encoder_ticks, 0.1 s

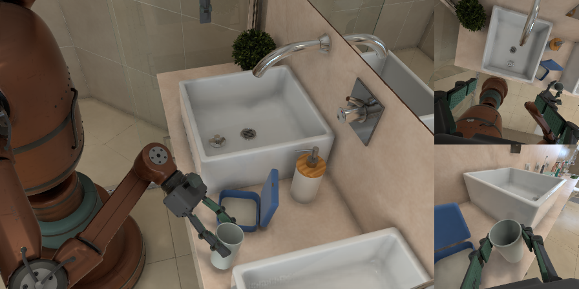R joints 17 64 -33 126 1 -100 -103, 551 -511 953, 55 -65 -53, -61 -74 28, 66. L joints 141 18 -102 44 144 -103 53, 582 -89 1341, 0 0 -100, 0 -100 0, 138. Torso joints 396. Camera 426 -911 1749, 16 66 -73, 97 -24 0
2241,2772,1669,3486,2057,909,871,66,3651,2248,885,2544,3686,879,2651,138,396

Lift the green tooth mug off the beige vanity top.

2351,2738,1497,3445,1955,818,763,55,3651,2249,886,2545,3687,880,2651,138,396
